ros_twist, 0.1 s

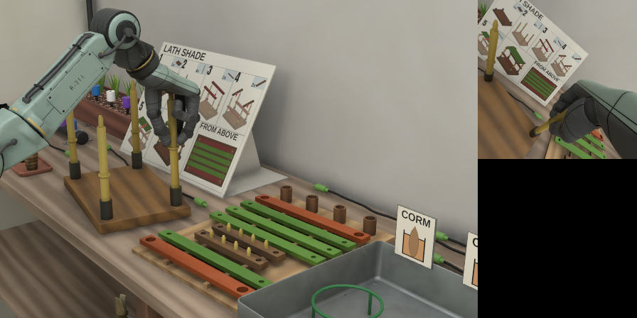R 579 42 175, 1 -2 -100, 100 8 0, 8, tips 19 42 148, 30 68 150, 8 69 150, -13 52 68. Base. Camera -102 -1101 585, 56 76 -33, 80 -60 -1

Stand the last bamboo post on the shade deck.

twist: {linear: {x: 0.000, y: 0.001, z: -0.080}, angular: {x: 0.00, y: 0.00, z: 0.00}}
gripper: {position: 0.000}
thumb: {thumb_x: 0.000, thumb_y: 0.020, thumb_z: -0.010}
index: {index_x: -0.010, index_y: -0.010, index_z: 0.000}
middle: {middle_x: 0.001, middle_y: -0.017, middle_z: -0.012}
ring: {ring_x: 0.000, ring_y: 0.000, ring_z: 0.000}
cmd_vel: {linear: {x: 0.000, y: 0.000}, angular: {z: 0.00}}
